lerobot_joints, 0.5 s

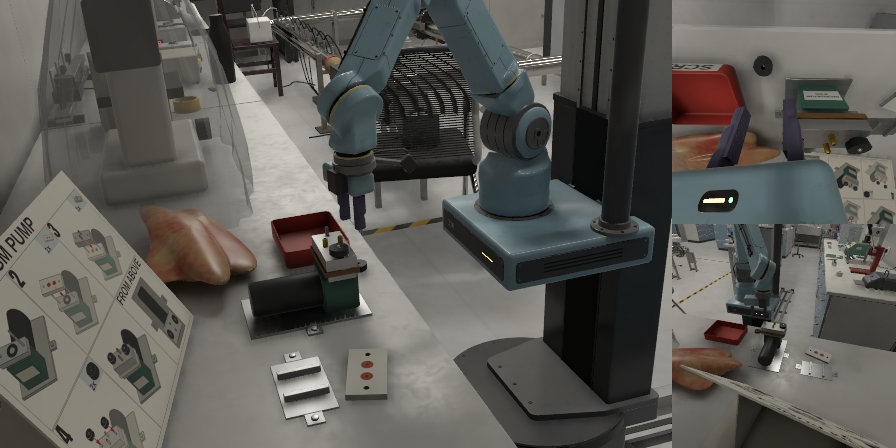R joints -19 28 17 104 -26 58 12, 477 253 108, 0 0 -100, -23 97 0, 40. Torso joints 399. Camera 754 1292 570, -21 -89 -40, -96 26 -8
{"j1.pos": -18.8, "j2.pos": 27.8, "j3.pos": 16.9, "j4.pos": 104.2, "j5.pos": -25.6, "j6.pos": 57.7, "j7.pos": 11.8, "grip.pos": 56, "t1.pos": 398.8}

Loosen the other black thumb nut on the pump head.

{"j1.pos": -31.2, "j2.pos": 28.2, "j3.pos": 2.1, "j4.pos": 92.8, "j5.pos": -20.2, "j6.pos": 70.0, "j7.pos": 62.2, "grip.pos": 56, "t1.pos": 398.8}
